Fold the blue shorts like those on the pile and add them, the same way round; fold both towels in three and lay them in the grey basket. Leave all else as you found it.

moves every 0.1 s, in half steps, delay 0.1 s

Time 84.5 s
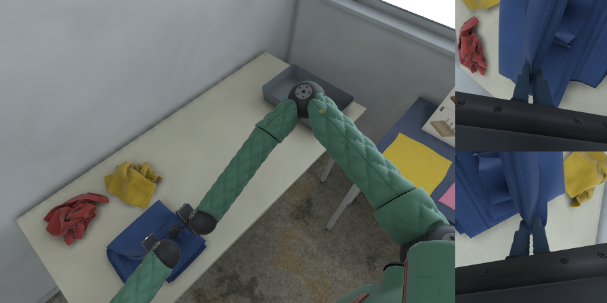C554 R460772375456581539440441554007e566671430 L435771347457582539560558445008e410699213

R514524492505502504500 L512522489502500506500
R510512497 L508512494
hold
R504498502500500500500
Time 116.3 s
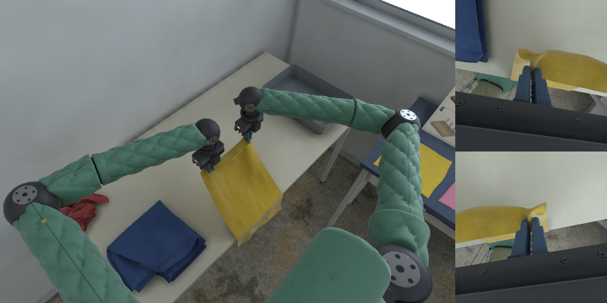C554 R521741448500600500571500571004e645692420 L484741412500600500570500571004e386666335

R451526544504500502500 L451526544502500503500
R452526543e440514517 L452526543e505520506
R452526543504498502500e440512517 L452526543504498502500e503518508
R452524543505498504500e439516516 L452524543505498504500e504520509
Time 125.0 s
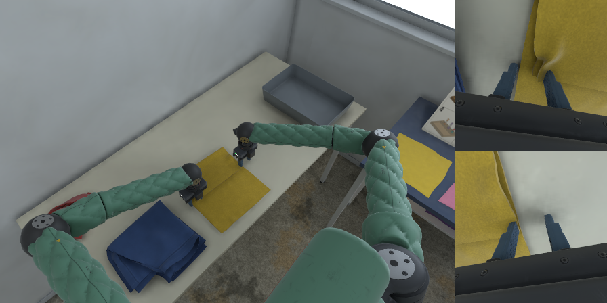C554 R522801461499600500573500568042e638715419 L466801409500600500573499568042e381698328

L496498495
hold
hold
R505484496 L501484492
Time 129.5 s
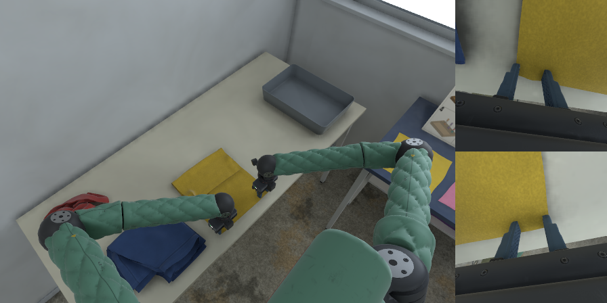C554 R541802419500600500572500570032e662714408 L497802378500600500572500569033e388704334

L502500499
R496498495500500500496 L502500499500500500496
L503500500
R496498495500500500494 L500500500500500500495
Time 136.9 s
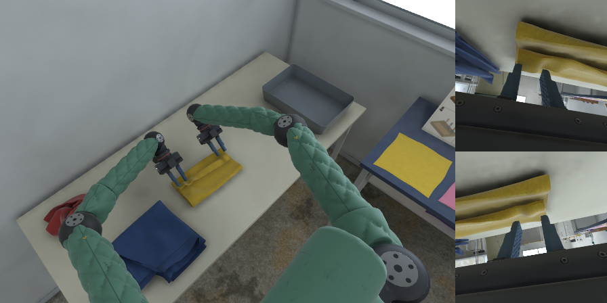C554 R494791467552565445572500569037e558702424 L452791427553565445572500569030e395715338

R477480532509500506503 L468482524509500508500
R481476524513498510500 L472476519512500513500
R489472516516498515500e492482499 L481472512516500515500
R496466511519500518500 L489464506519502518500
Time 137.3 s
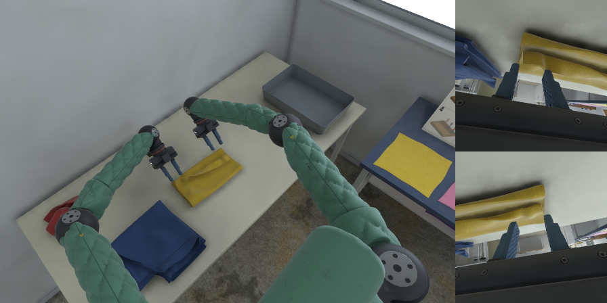C554 R489787474548573451572500569040e554700423 L445788432548573450572500569038e395711339

R497460510520500520500 L492458503520502520503e491458504
R499454508521500522500 L494452505521500522500
R496448508521500522500 L492448506523498520500
R495454504516502518500 L495454504516500515500
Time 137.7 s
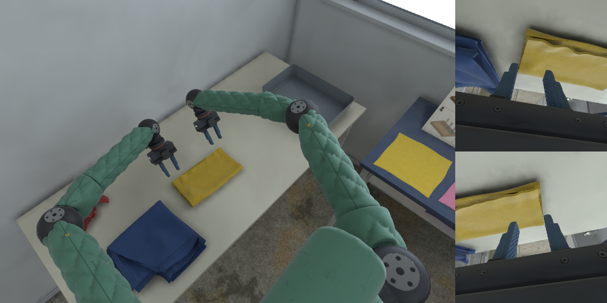C554 R488778476536586463572499570040e567688428 L443779433535586463572500569041e388700335

R497464500511502512500e508484501 L496464501511500512500
R500478500508500507500 L501478502
hold
hold
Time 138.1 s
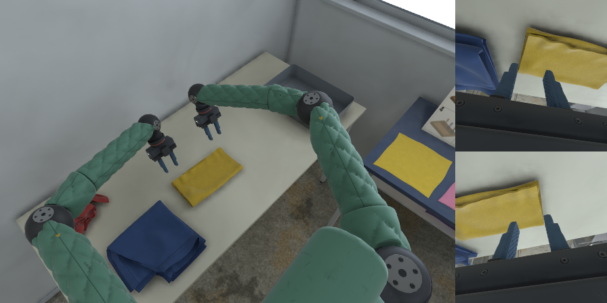C554 R488773477529591470572499569040e575680430 L442773433529590469572500569041e385694333

hold
L500496497
hold
R502494496 L501494494
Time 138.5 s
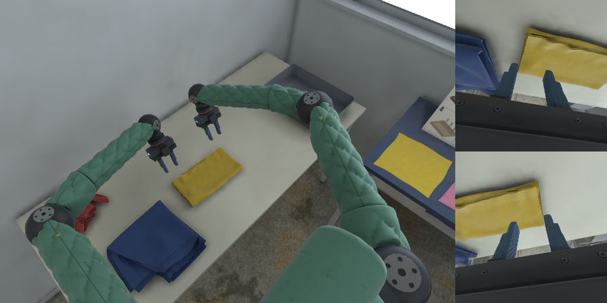C554 R488773477529591470572500569040e575680430 L442773434530590469572500569041e385694333

R503494498
hold
hold
hold
R506500488502500503500 L510500493505500504500
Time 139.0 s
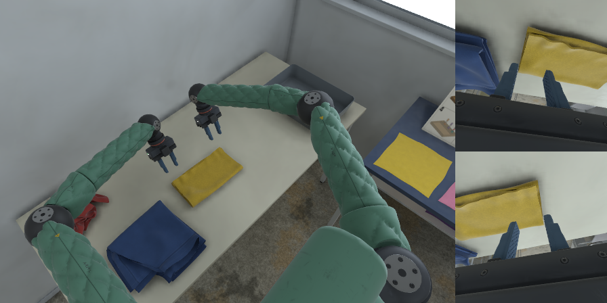C554 R488772477529591470572500569040e576680430 L442773433530590469572500569041e385694333

R510506477505500506505 L519504488508500507505
R517510470510500510500 L528510484510500510500
R521516464514500512509 L537516482515500514508
R521520462515500514500 L538522481516500515500
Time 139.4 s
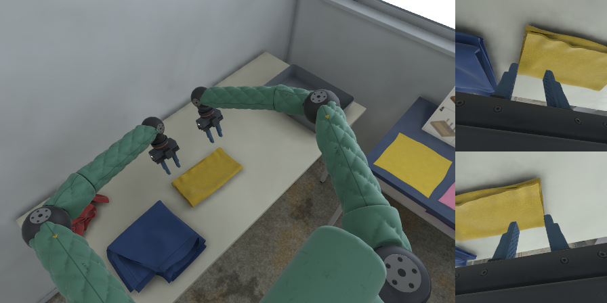C554 R490774473525593474572500569040e583679430 L446774431526593473572500569041e383693331

R518524464514500515512e540508503 L535522484515500514504
R516526468514500515500 L531526484515500514500e511502514
R514526472514500515515 L525528486515500514503
R512526473514502515500 L522526489515500514500
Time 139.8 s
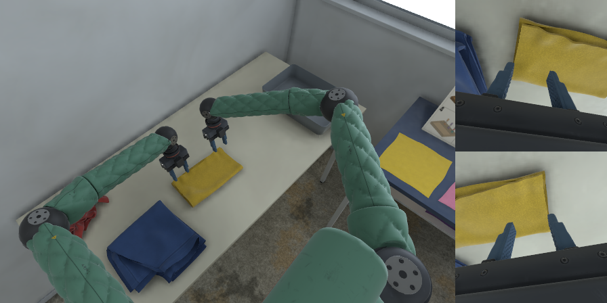C554 R493780466515598485572500569052e596678431 L453780428515598484572500569053e382692331

R510528477514502515503 L519526488515500514504
R508530481514500515500 L516528488516500515500
R508530484514500515500 L514530489515500514500
R509532486510500510500e503524500 L510532490509500508500
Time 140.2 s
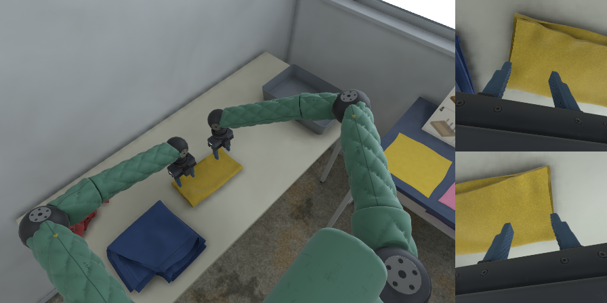C554 R496787461504600495572500569059e605680431 L457787426504600496572500569060e383691331

R509536488e494522499 L509536488504500505500
R506538491 L506538491
R507540492 L506540491
R506538491 L503540490
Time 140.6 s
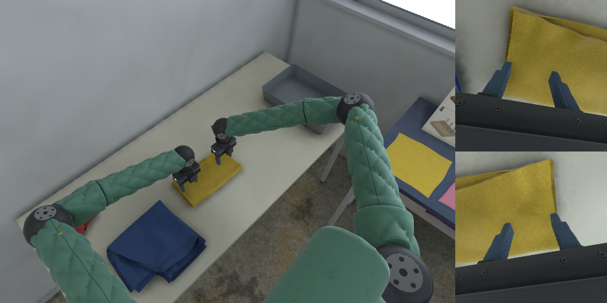C554 R497794459500600499572501569059e608683430 L460794424500600500572500569060e384693333

R502520496 L502520496
R502508496 L502510496
hold
L500502497
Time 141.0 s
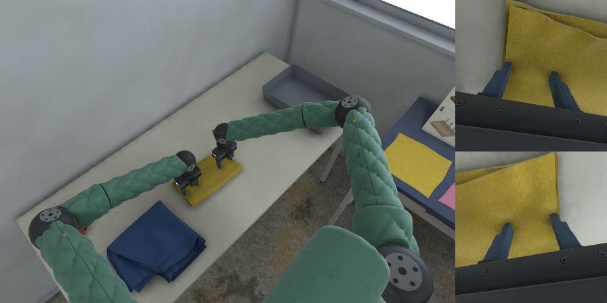C554 R498800458500600499572501569059e608686430 L460800424500600500572500569060e385697333

R500502497
R500502497500500500494 L500502497500500500493
R499502496 L502502499
R498500494500500500490 L503502500500502500490
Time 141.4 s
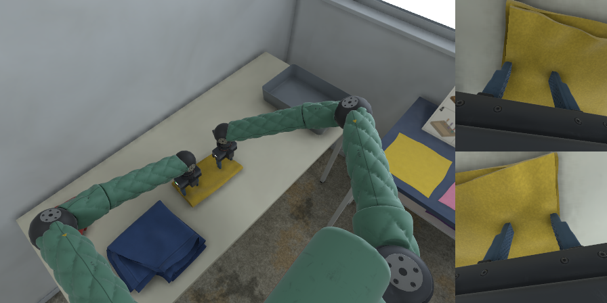C554 R498800458500600500572501569058e608686430 L460800424500600500572500569059e385697333

R498500494 L503502500
R498500494499500498492 L503500500500500500490
R497502492 L503500500
R497502492502500499494 L502502499500500500495
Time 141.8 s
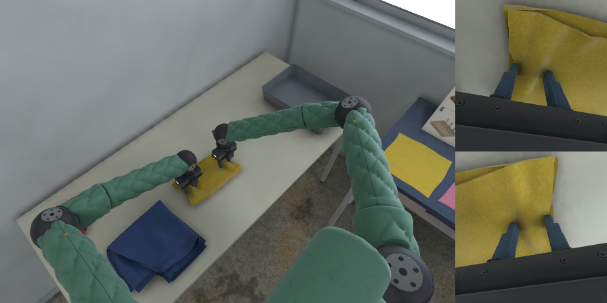C554 R498800458500600499572501569041e607687430 L461800424500600500572500569040e386697333

R497500492 L503502500
R498500494500500500493 L503502500500500500494
R495500494 L503500500
R496500495500500500494 L503502500500500500493
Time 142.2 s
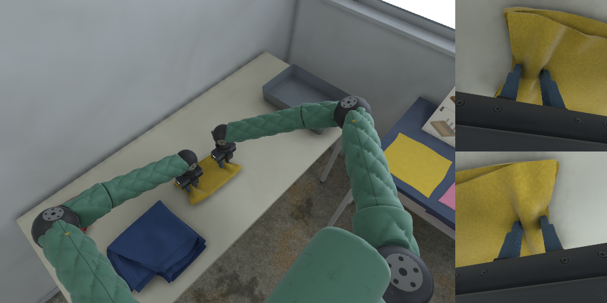C554 R497800457500600500572500569029e607686430 L462800425500600501572500569030e387698334

R497500492
R498500494500500500493 L500502500500500500492
R497500492 L501500502
R498500494499500498492 L501502502500500500490
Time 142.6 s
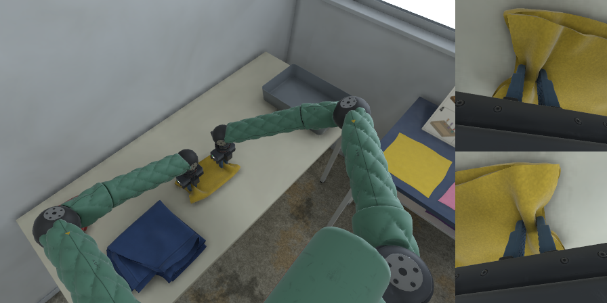C554 R496800456499600500572501569019e607687430 L462800426500600501572500569020e387698334

R497500492 L503502500500500500490
R496500495502500499493 L503502500
R495500494 L503502500
R497500492500498500493 L503502500500500500492
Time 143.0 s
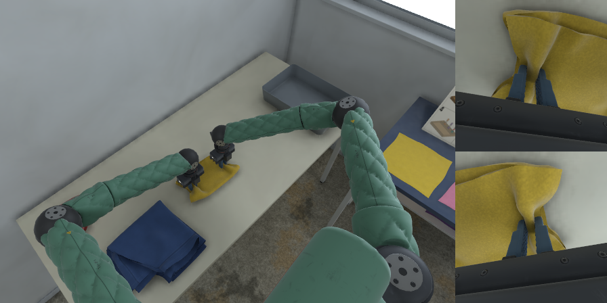C554 R496800456500600500573500569013e606687430 L463800426500600501572500569016e388698335

R497500492500498500493 L503502500
R497500492500500500494 L503502500500500500493
L503502500500500500493
L502502499500500500493
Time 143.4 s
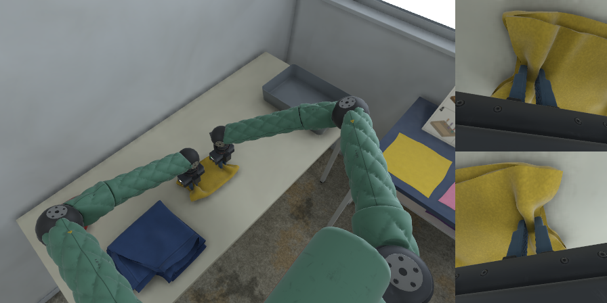C554 R495800455500600500573500569012e606687430 L463800427500600501572500569015e388698336

hold
R498500497
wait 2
R499492496 L500494497500502500500
R499484498 L499486498
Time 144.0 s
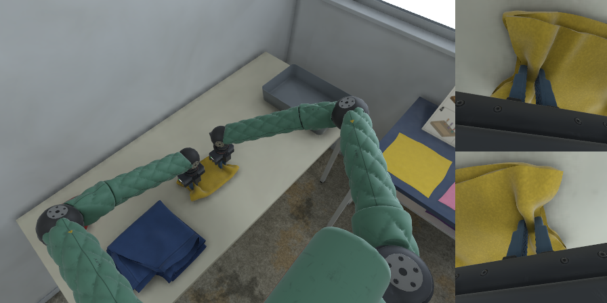C554 R495800455500600500573500569012e605687430 L464800427500600501572500569014e388698336

R499474498 L499476498
R499464498500502500500e493490500 L499466498500502500500
R500460500e491488502 L500460497
R500460500e490490500 L500460497500502500500e502484506
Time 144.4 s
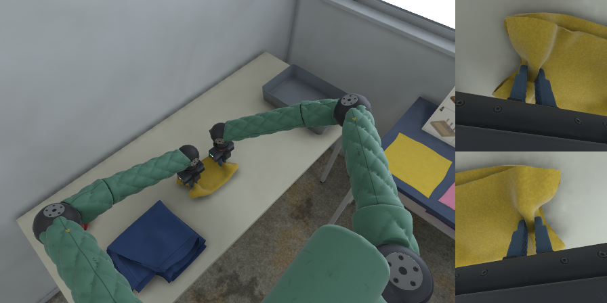C554 R495795455500600500573500568012e607684430 L463795428500600501573500568013e388696335

R502460499499502498500 L499462498
R500458500 L500458503500502500500
R500472500 L500474497
R500478500 L499478498
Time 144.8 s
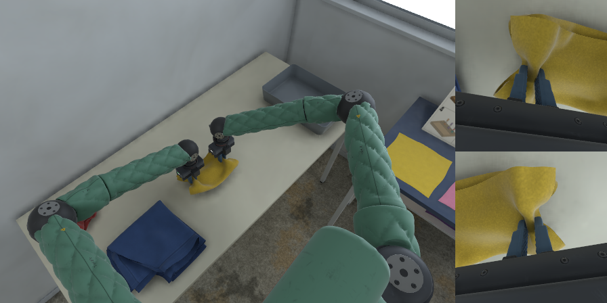C554 R495787455500600499574500567012e608680430 L464787428500600501574499567013e387691335

R499486498 L499486498
hold
hold
L498498497500502500500
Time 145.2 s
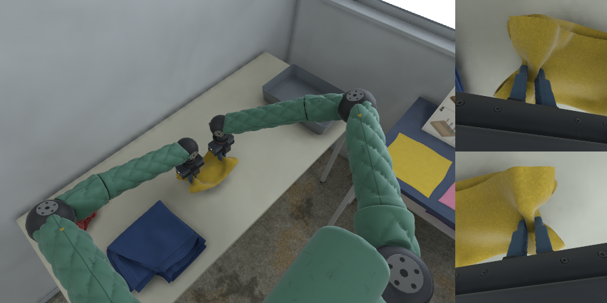C554 R495785456500600499574500567012e609679430 L464785428500600501574500568013e386690335

hold
hold
L500496497
hold
R499498498
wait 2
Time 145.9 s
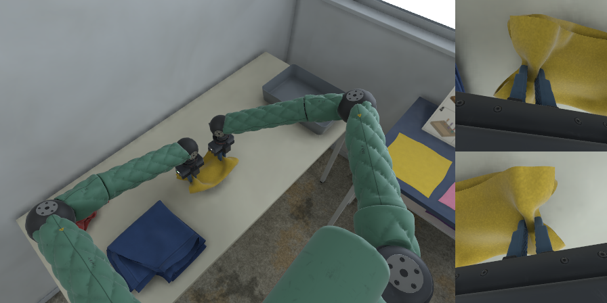C554 R495785456500600499574500567012e609679430 L464785428500600500574500567013e386690335

hold
R500484497501506502500 L495484504501506502500
R503468498501512502500 L492468509501512502500
R506452498502518499500e496484501 L488452517498518501500e508502507
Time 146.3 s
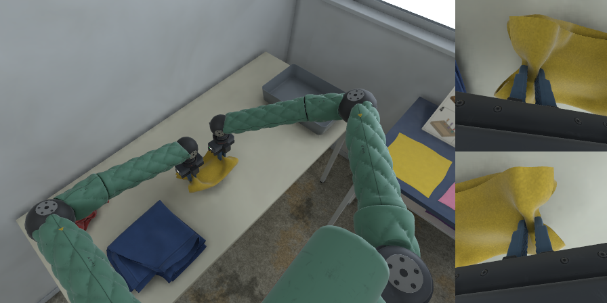C554 R495784456499600500576501565012e609679430 L463784429500600501576500565013e386689335

R506442495502522499500e494476502 L487442522498522501500e510478513
R505438496500524500500e500478500 L486440525500524500500e514468519
R508440497500526500500e502484499 L487440530500526500500e516476518
R506444498500526500500e497484500 L487448530498526501500
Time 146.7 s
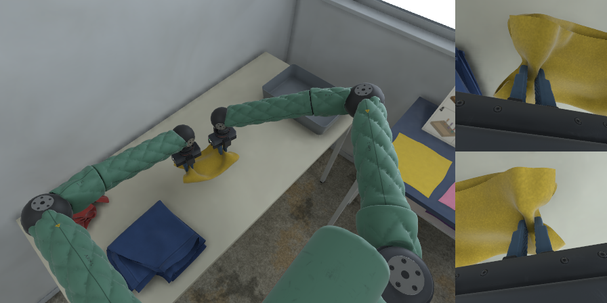C554 R496772456500600500586500552012e612672430 L460772434500600501586500552013e387683336

R503452498500526500500 L487452530500524500500
R502456499500524500500 L487456530500524500500
R500460497500526500500 L487460530500526500500
R500466497502528499500 L490466530500528500500
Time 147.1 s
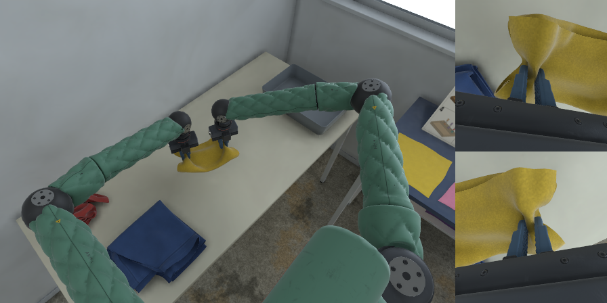C554 R497762456499600500594501535012e615667429 L458762442500600500594500535013e388679338

R500472497502528499500 L491472532501528502500
R498472497500528500500 L491474534501528502500
R496472498500530500500e484494502 L492472536500530500500e533498528
R497474500500530500500e481490502 L495474536500530500500
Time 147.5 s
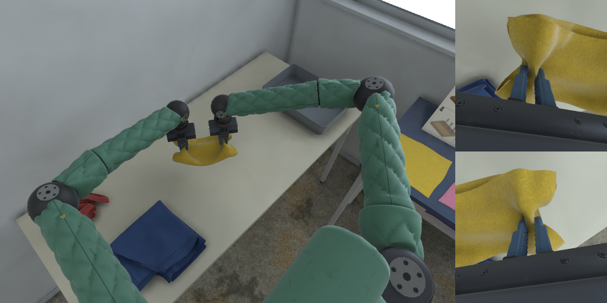C554 R497757456500600501599500514012e616664428 L456757449500600500599501514013e392677341

R497476500500530500500 L495474536501530502500
R494476499500530500500 L494478539501530502500
R493478500500530500500 L496478541500530500500
R493480500500530500500 L498480541500530500500
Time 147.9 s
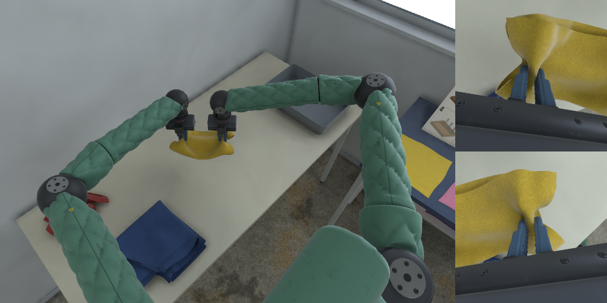C554 R496752457500600501600500492012e616661428 L455752458499600500600501492013e397675346

R492482499500530500500 L500482543502530499500
R492484499500530500500 L500484543503530500500
R490486500500530500500e475500504 L500486543501530502500e557510540
R488488501500530500500e471502504 L501488544501528502500e561510544
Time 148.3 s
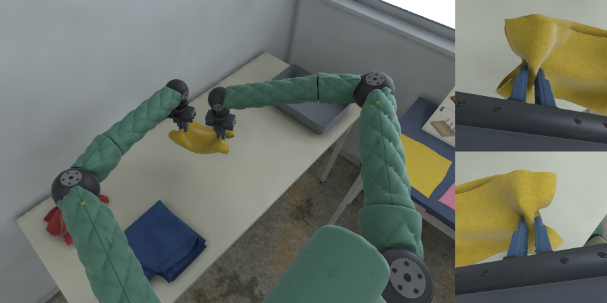C554 R495749457500600500595500470012e615660428 L455749468500600500596500470013e404676351

R488488501500528500500e471504504 L504488545500528500500e565516544
R492492499500524500500 L502494536500524500500
R494494499500516500500 L501496524501516502500
R496496498500510500500 L501496512503510500500
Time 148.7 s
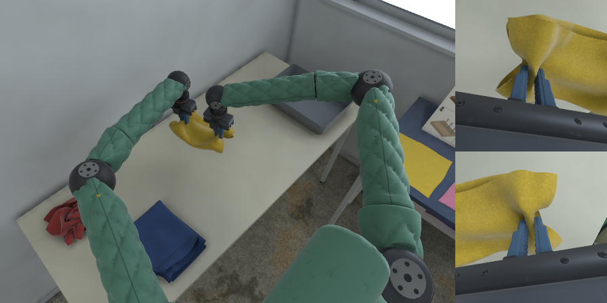C554 R493748458500600500588500453011e612658428 L455748478500600499588500453013e413676357

R498496497
hold
hold
hold
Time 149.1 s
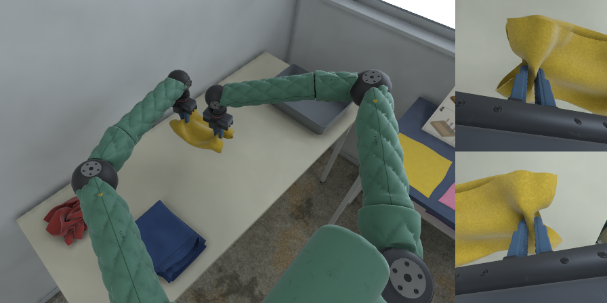C554 R492748458500600500587500451011e612658428 L456748479500600500587501451013e414676358

hold
L499496498
hold
hold
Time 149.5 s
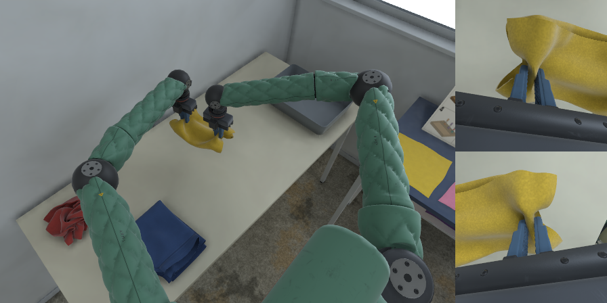C554 R492748458500600500587500451011e612658428 L456748479500600500587500451013e414676358

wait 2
L499498498 B501498499
B503495497
B506491496
B508486495
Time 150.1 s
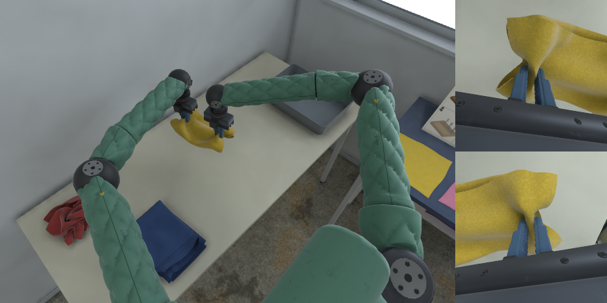C554 R494748459500600500587500450011e613658429 L457748480500600500587500451013e416677360

L502498499 B510482493
B512478491
B513475490
B515471488
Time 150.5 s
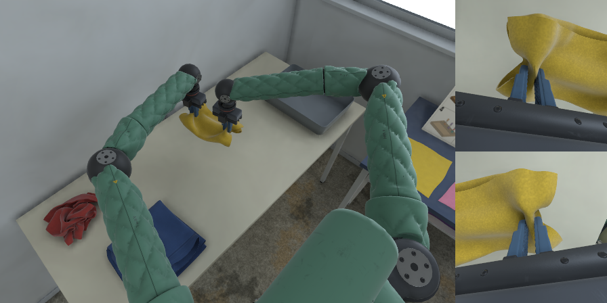C554 R503748467500600500586500448011e622658435 L467748489500600500586500449013e423677370

B517468487
B518466486
B519463485
B521461484
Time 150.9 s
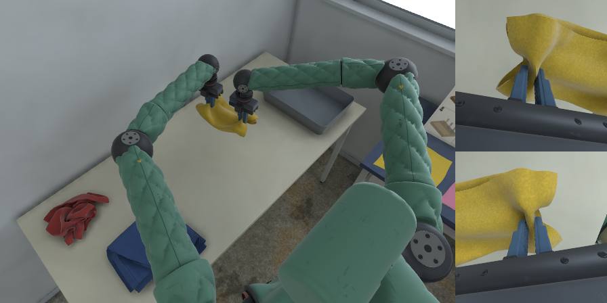C554 R520748481500600500584500445011e638658444 L485748504500600500584500446012e437677387

B522459484
B522459483
B522457482
B522457482
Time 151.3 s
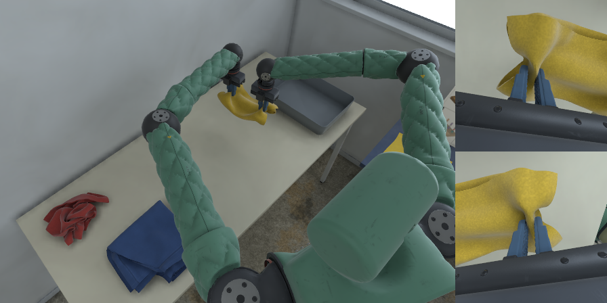C554 R543748498500600500581500441011e659658455 L509748523500600500581500442012e455677408

B523457483
B522459483
B521459483
B521460484
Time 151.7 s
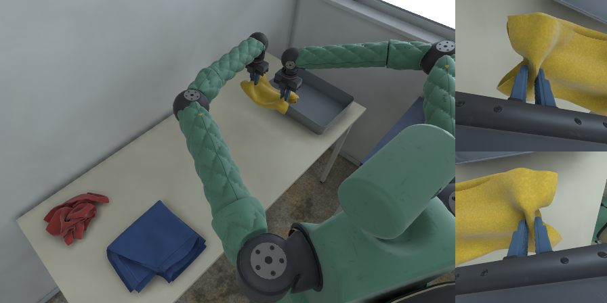C554 R569748514500600500578500437011e682658465 L536748541500600500578501438012e476676429

B521462485
B519464485
B518465486
B516470488
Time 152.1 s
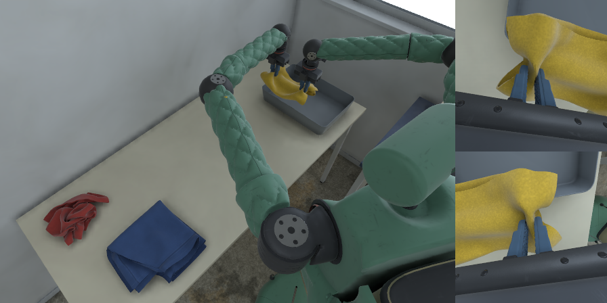C554 R593748528500600500575500433011e703658474 L561748557500600500575500434012e495676447

B515472488
B513476490
B511479492
B509483493
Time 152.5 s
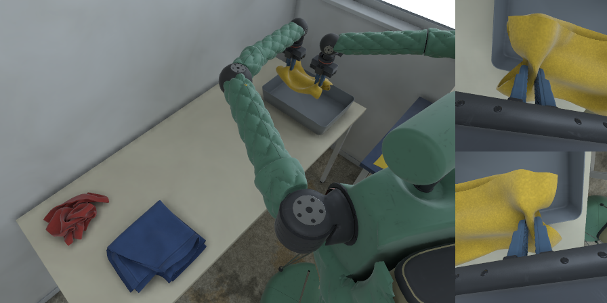C554 R610748537500600500572500431011e719658479 L580748567499600500573501431012e510676460

B507487494
B505491496
B503495498
hold
